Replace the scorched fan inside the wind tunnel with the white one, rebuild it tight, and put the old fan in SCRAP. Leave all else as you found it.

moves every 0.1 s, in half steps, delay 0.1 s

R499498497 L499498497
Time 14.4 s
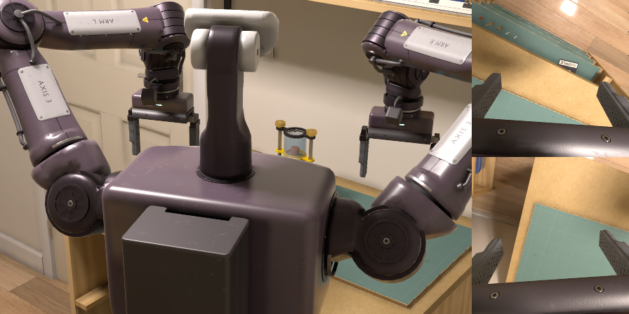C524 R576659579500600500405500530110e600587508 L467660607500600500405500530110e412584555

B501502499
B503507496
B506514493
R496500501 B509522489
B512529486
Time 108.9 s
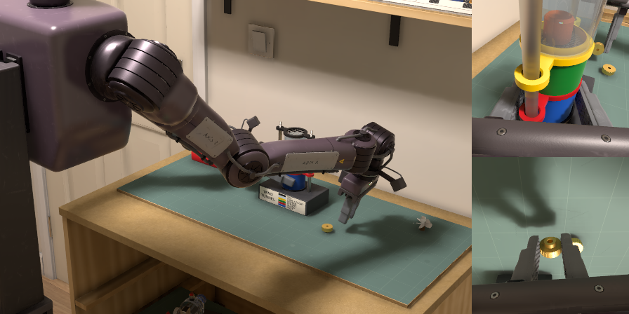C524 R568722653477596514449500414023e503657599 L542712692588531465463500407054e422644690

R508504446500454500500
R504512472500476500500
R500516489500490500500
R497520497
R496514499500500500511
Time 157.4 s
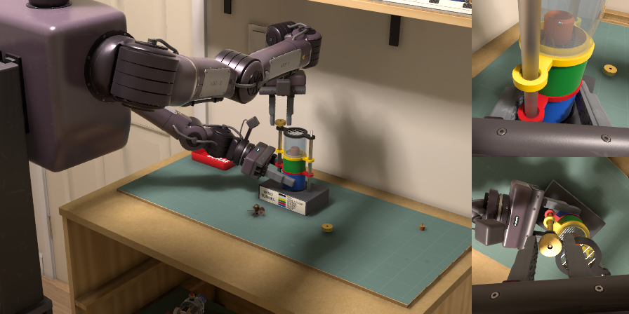C524 R531679700500600500600500499025e502624625 L542712692589531466464500407054e421644690

R497498497500600500500
R497498497500606500500
R497498497500606500500
R495496496500608500500
R495496496500608500500
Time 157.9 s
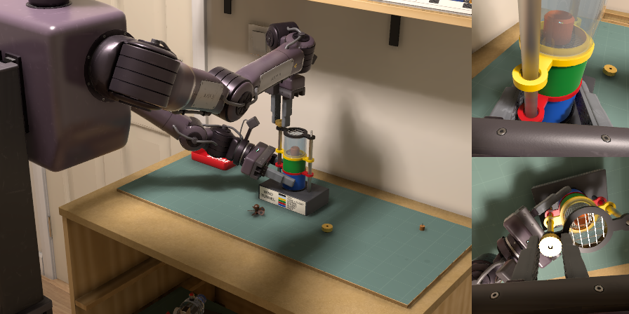C524 R531679700500600500557500418024e496634625 L542712692589531466464500407054e421644690

R495496496500606500500
R494496498500606500500
R494496498500606500500
R494496498500606500500
R494494498500600500510
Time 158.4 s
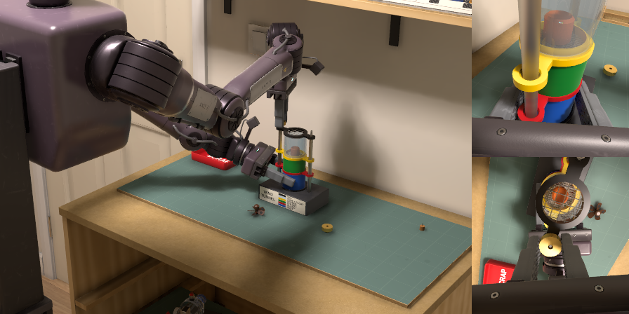C524 R532679700500600500459500409024e492642623 L542712692589531466464500407054e421644690

R496494499500568500500
R496494501500530500500
R496494501500510500500
hold
hold
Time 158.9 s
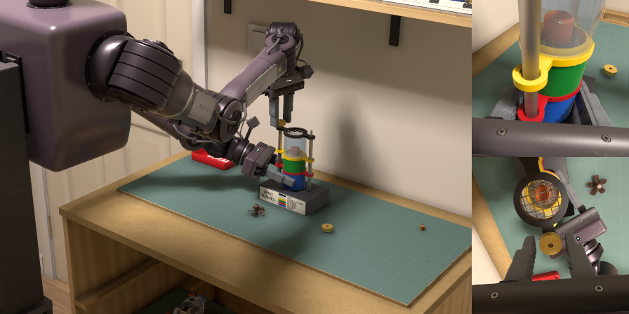C524 R531679700500600500425500434034e491644622 L542712692589531466464500407054e421644690

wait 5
R499500496
hold
R499500497
hold
hold
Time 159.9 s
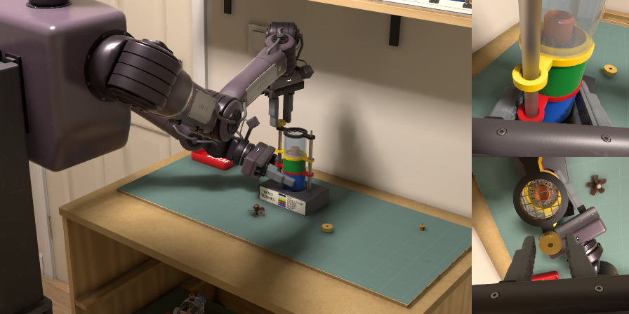C524 R531679700500600500425500434034e491644622 L542712692589531466464500407054e421644690

R499498497500458500500
R499498496500414500500
R499498496500400500500
R499498497500396500500 L497498497
R499498497500394500500e516474508
